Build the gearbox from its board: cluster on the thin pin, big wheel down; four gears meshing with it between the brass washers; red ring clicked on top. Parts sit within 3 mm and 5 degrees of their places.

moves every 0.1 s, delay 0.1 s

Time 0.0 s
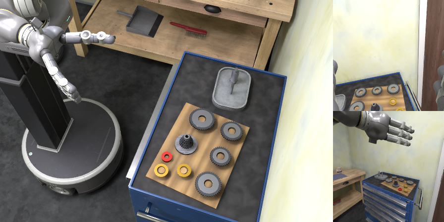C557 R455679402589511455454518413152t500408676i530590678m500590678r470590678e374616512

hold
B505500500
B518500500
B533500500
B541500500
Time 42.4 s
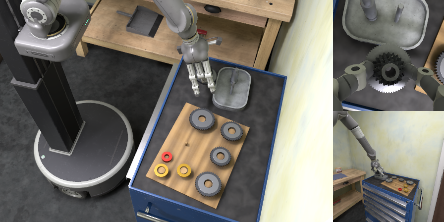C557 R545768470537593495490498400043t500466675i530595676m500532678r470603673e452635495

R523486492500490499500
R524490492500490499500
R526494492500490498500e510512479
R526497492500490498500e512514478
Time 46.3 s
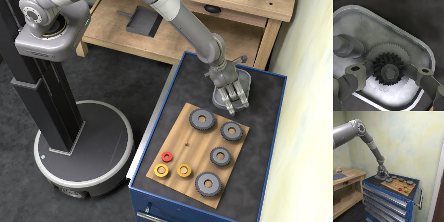C557 R571787462540591506520497402043t500466676i530594676m500532678r470603673e471659475

R499499500t500499500m500501500r500499500
Rt500498500m500502500r500499501
Rt500497500m500503500r500496502
Rt500496500m500503500
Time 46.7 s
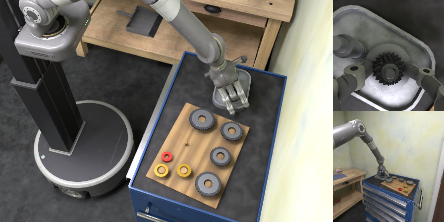C557 R571787462540591506520497402048t500463676i530594676m500535678r470603673e471659475

Rt500494500i500515492m500506500r500511493
Rt500496500i500517491m500505500r500516489
R500501500i500517490m500503500r500518487
R500502500i500516489r500510492
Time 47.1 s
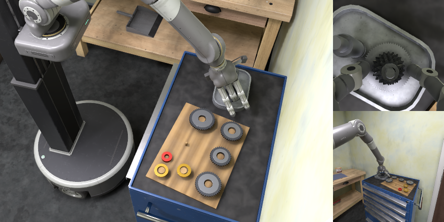C557 R571787462540591506520497402057t500459676i530608669m500540678r470612667e471659475

Rt500499500i500514490r500510492
Ri500510492r500506495
Rr500505496
Ri500502498r500505496
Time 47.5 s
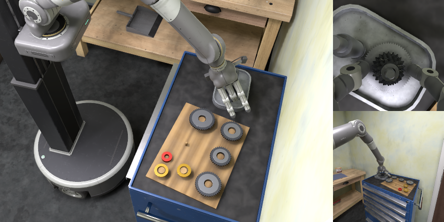C557 R571788462540591506520497402058t500458676i530622659m500540678r470619662e471659475

R499496500t500498500i500504496m500501500
R499488500
R496479495500501500500r500502498
R489472487500503500500
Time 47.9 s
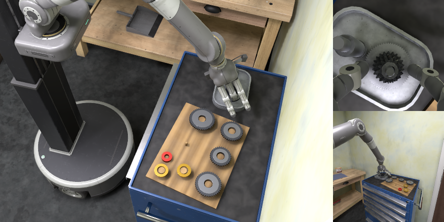C557 R571784462540591506520497402060t500457676i530622660m500540678r470624658e470658475

R481473476501507500500
R474481468501511501500
R470489463501513502500
R469494461501514501500
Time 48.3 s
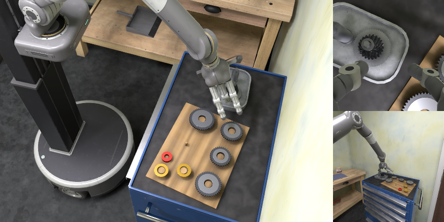C557 R561774450540591501507498400061t500457676i530622660m500541678r470625657e463649475

R468497461500514501500
R468499460500514502500
R469501461501514502500
R469503461501514501500
